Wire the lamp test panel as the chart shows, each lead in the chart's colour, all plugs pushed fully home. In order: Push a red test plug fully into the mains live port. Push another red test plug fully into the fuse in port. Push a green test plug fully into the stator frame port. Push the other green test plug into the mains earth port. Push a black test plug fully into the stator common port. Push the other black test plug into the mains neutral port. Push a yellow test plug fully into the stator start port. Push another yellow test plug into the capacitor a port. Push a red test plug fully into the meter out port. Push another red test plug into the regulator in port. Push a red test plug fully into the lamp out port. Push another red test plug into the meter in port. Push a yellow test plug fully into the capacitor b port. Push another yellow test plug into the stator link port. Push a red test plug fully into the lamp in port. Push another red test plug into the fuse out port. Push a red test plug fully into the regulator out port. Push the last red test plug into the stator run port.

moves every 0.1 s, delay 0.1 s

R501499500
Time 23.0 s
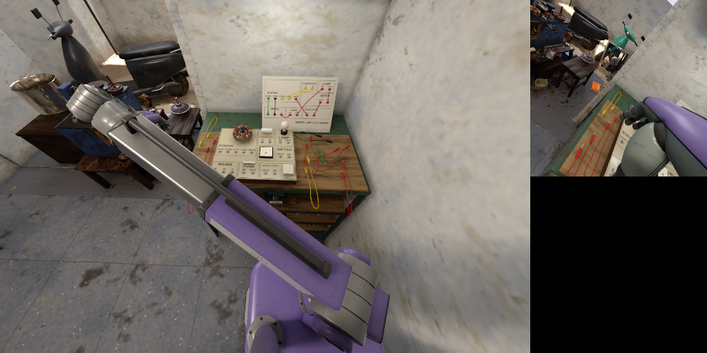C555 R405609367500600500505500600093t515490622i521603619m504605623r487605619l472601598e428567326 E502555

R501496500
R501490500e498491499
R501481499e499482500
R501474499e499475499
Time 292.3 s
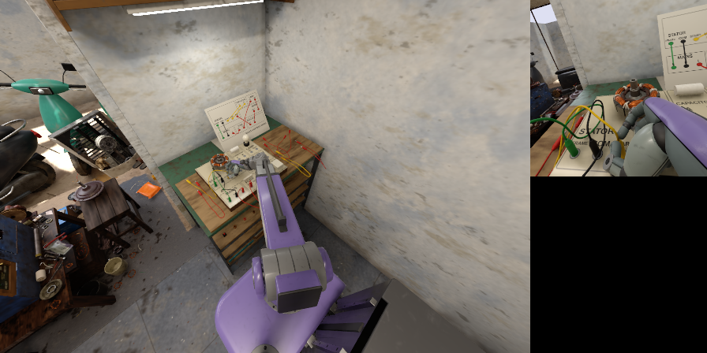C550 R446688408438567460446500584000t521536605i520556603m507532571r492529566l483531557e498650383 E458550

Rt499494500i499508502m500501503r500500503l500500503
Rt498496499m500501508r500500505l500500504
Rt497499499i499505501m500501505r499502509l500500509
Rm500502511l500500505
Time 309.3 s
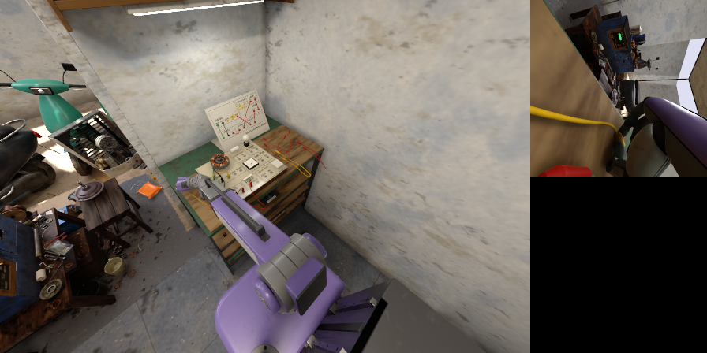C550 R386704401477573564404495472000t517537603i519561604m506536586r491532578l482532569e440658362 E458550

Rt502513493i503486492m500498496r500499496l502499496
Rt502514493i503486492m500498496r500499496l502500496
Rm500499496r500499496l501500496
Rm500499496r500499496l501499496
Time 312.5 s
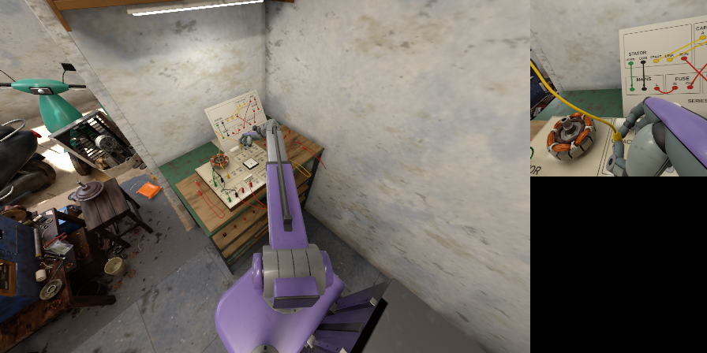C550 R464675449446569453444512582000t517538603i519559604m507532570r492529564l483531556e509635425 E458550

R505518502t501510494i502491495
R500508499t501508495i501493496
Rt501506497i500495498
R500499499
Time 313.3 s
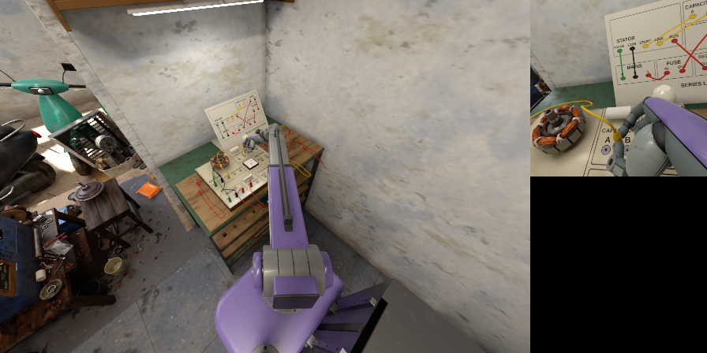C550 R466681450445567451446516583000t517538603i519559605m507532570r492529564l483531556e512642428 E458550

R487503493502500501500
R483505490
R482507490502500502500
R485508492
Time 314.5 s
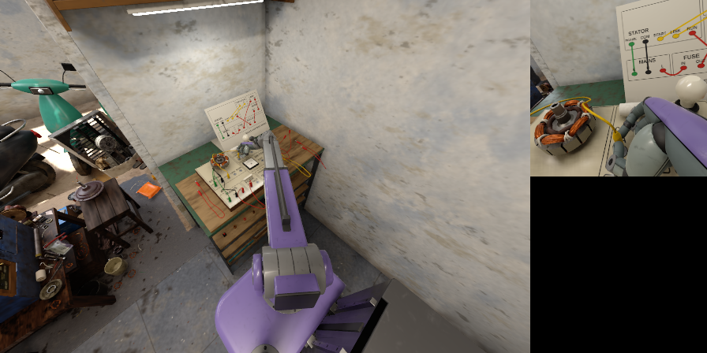C550 R457688446443568453446512583000t517538603i519559605m507532570r492529564l483531556e505648423 E458550

R501501499
hold
hold
hold
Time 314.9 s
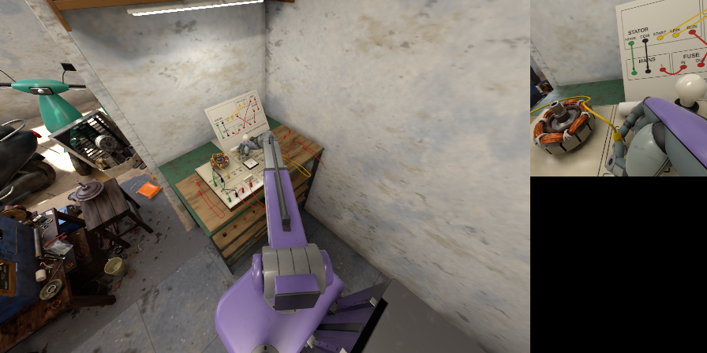C550 R457688446443568453446512583000t517538603i519559605m507532570r492529564l483531556e505649423 E458550

hold
hold
R499500499
hold
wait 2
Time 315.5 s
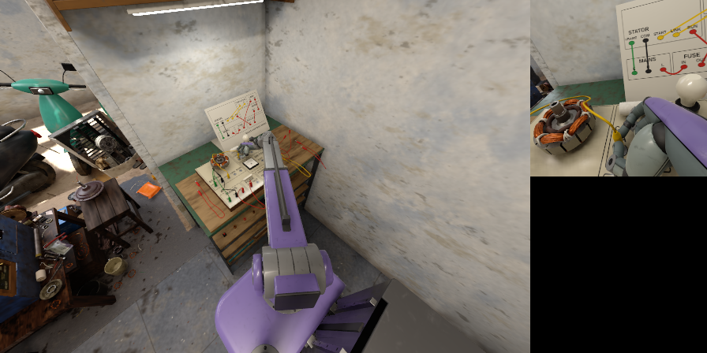C550 R457689446443568453446512583000t517538603i519559605m507532570r492529564l483531556e505649423 E458550

R500500499i501494496
R500501499t500507496i501493496
hold
R500501500
R500501500t501509495i502492496
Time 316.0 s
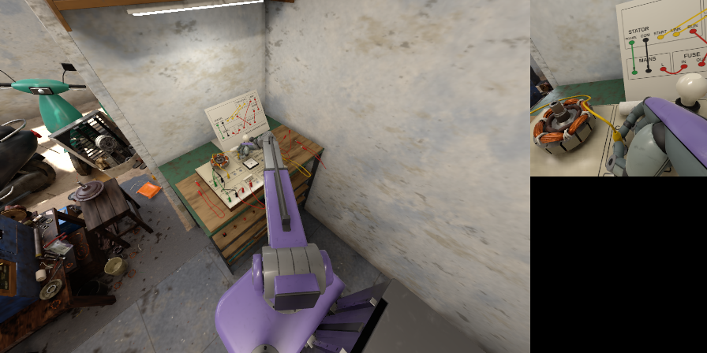C550 R457689446443568453446512583000t517538603i519559604m507532570r492529564l483531556e505649423 E458550

Rt501511494i502490495
R500501499t501512493i502489494
R500502499t501514491i502488492
Rt502515490i503487491
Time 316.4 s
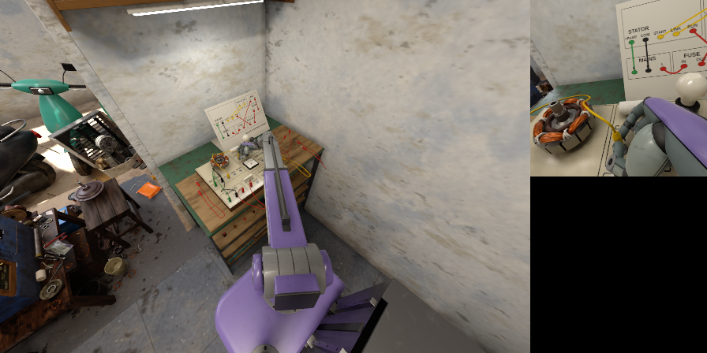C550 R457689446443568454446512583000t517538603i519558604m507532570r492529564l483531556e505650423 E458550

Rt502516489i503486491
R500501500
R500502500
hold
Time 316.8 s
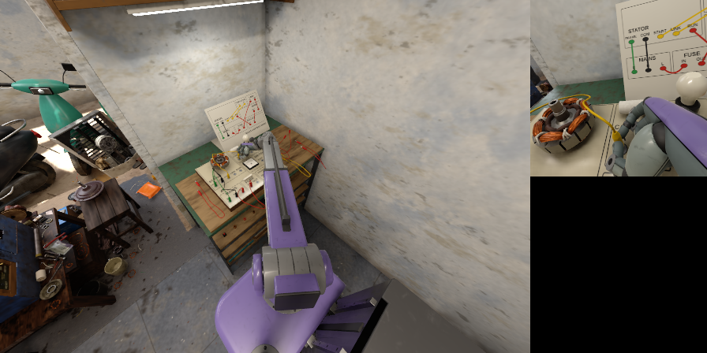C550 R457689446443568454446512583000t518538603i519558604m507532570r492529564l483531556e505650423 E458550

hold
hold
R500501499
hold
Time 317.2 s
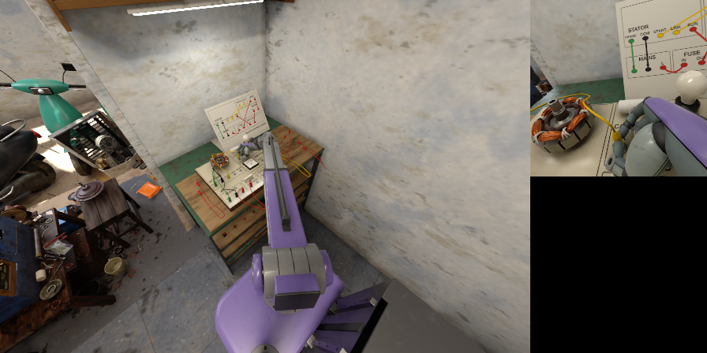C550 R457690446443568453446512583000t518538604i519558604m507532570r492529564l483531556e505650423 E458550

R500501500
R500501500
hold
hold
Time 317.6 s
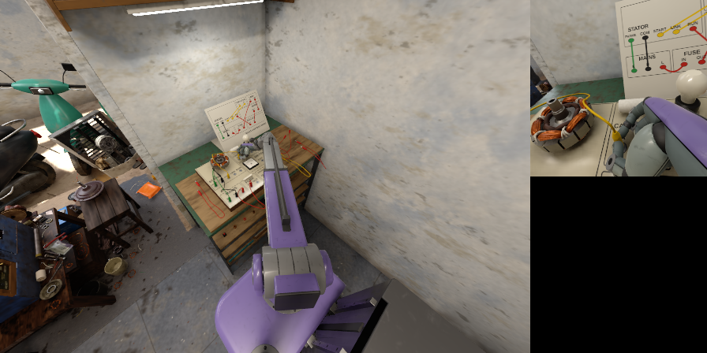C550 R457690446443568453446512583000t518538604i519558604m507532570r492529564l483531556e505651423 E458550

R499501499
R499502499
hold
R500502500
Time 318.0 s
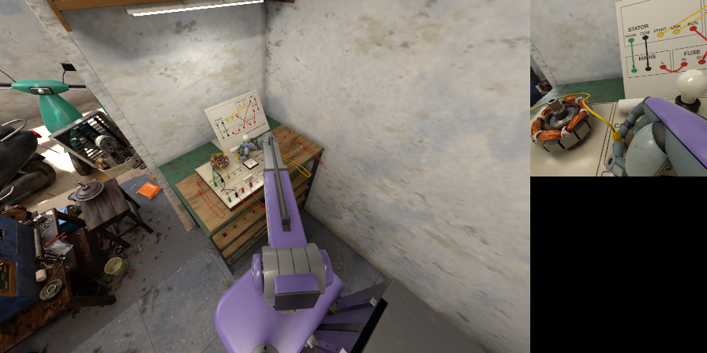C550 R457690446443568454446512583000t518538604i519558604m507532570r492529564l483531556e505651423 E458550

hold
Ri503487492
hold
hold
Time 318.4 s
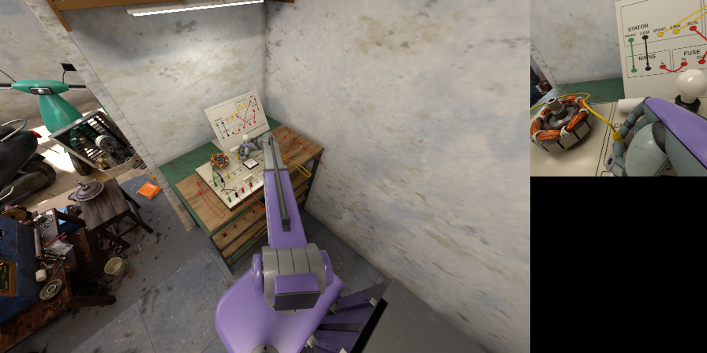C550 R457691446443568454446512583000t518538604i519558603m507532570r492529564l483531556e505651423 E458550

hold
R499500499t500513492i502490495r500500499
Rt500505497i501497498
Rt500499500i500501500r499500500l500500499
Rr499500500l500500499
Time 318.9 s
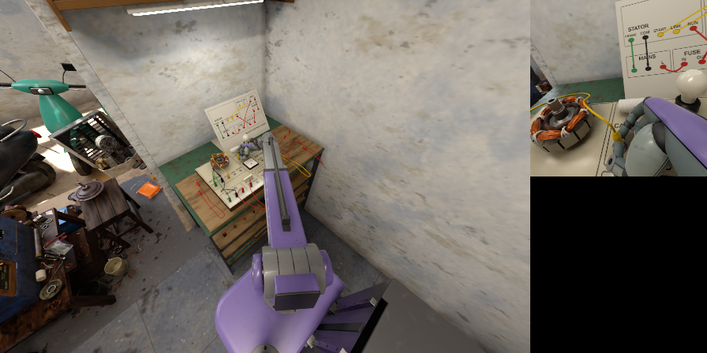C550 R457690446443568454446512583000t518538604i519559604m507532570r492529564l483531556e505651423 E458550

Rt500499500r500500499l500500501
Rt500498500i500501500r501500500l500500501
Rt500496502i499503501m500500501
Rt500494502i499505501m500500503r500500503l501499504
Rt500495501i499505501m500502510r499501507l501499507
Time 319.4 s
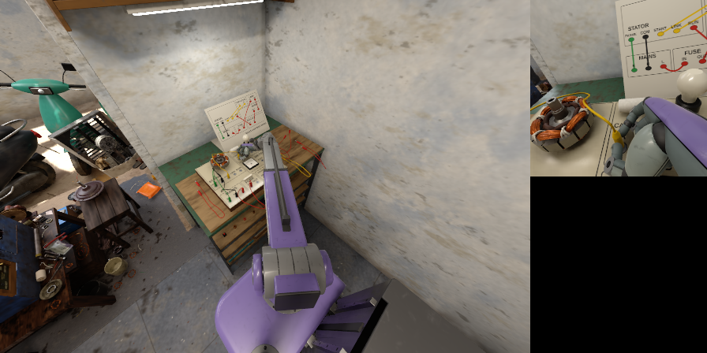C550 R457691446443568453446512583000t518534605i518562604m507532570r492529565l482531556e505651423 E458550

Rt500498499i500502500m500501508r499501505l500499508
Rt499500499m500501507r500500503l499501509
Rm500503508r500501503l499502508
Rr500501503
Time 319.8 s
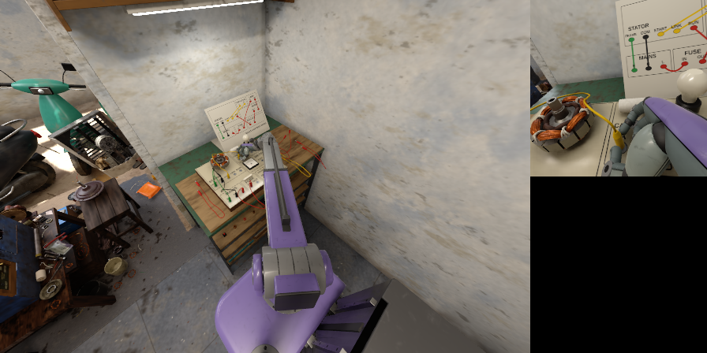C550 R457691446443568454446512583003t518531604i518565605m507533580r492529572l482530565e505651423 E458550

Rr500501503l500502505
Rm499501503r500501503l500503506
Rl500503506
R500498500501500502500l500503505
R500495500503500504500
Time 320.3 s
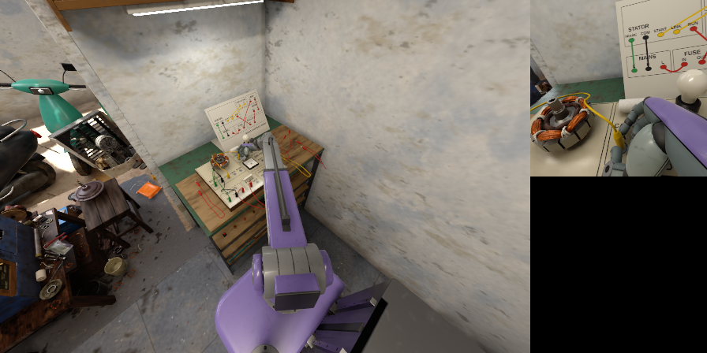C550 R457690446443568454446511583004t517531604i518565605m506536587r492532578l482533572e505651422 E458550

R499492500505500505500
R499490500506500506500l501500500
R499492499505500505500l501499498
hold
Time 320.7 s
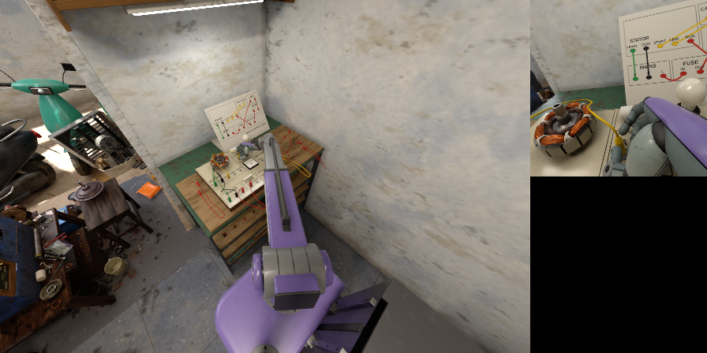C550 R456687446438567459446502584004t517531604i518565605m506536587r492532578l481534573e506651421 E458550

R500498499r499500500l501499498
hold
Rt500503500i500497500
Rt500505500i500496500
Ri500496500
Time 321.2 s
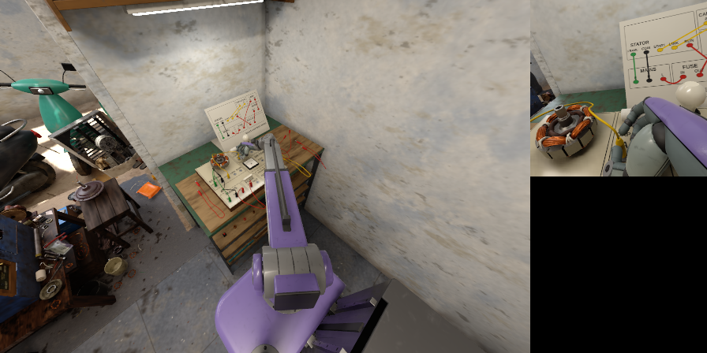C550 R456687446438567459446500584004t517531604i518564605m506536587r491531578l481532571e506651420 E458550

Ri500495499
Rt500502500i501495499
Ri501495499
Rt500500498i500498498r500500499
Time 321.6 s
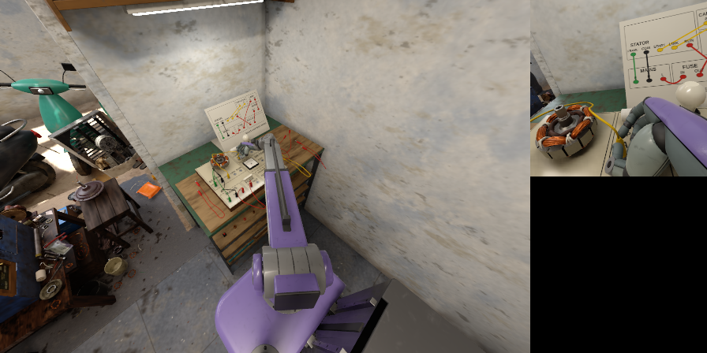C550 R456687446438567459446500584000t517536604i519559604m506536587r491532578l481532571e506651420 E458550

Rt501507495i501493495m501499497r500499496l501500497
Rt502513491i503488491m501498496l502499496
Rt502515491i503487491m500498496r500499496
R500499500t501516490i503485490m500498496r500499496l502500496
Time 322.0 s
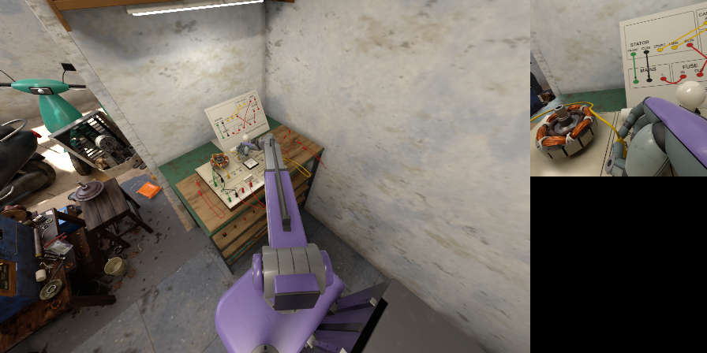C550 R456687446438567459446500584000t518536604i519556603m507535584r491531575l482532568e506651420 E458550

Rt501518488m500498496r500499496l502500496
Rm500499496r500499496l502500496
Rt501519486i503485489m500499496r500499496l501500496
Rm500499496r500499496l501499496
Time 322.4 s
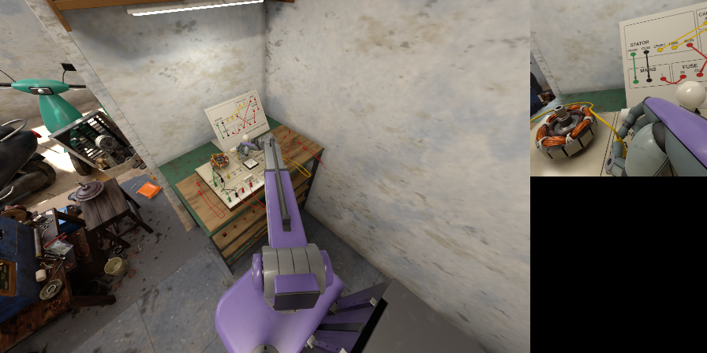C550 R456687446438567459446500584000t519537605i520556603m507533579r491530571l483531563e506651420 E458550

Rm500499496r500499496l500500496
R500501500m500499496r500499496
R500502500m500500496r500500496l500500498
hold
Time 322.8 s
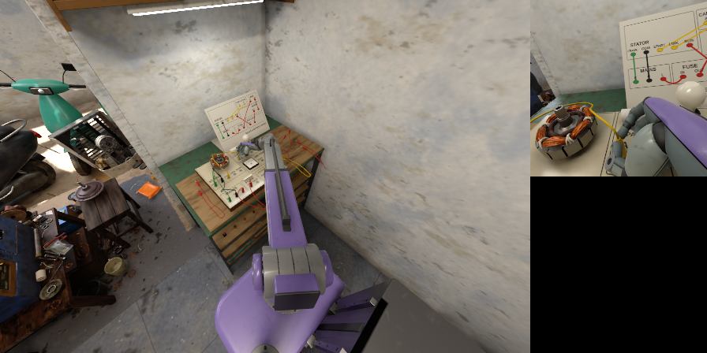C550 R456687446438567459446500584000t519537605i520556603m507532574r492528567l483531558e506651420 E458550

R500503499m500500497r500500497
R501504499
R501505500
R500505500
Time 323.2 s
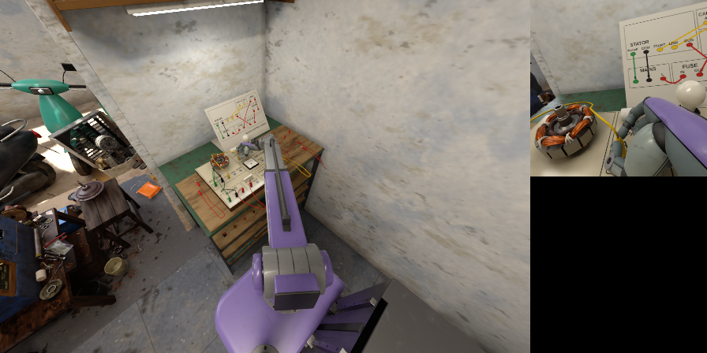C550 R456687446437567460446500584000t520537605i520556603m507532571r492528565l483531557e506651420 E458550

R500505500
R500506499
Ri503486491m500501499r500501498
R500507499
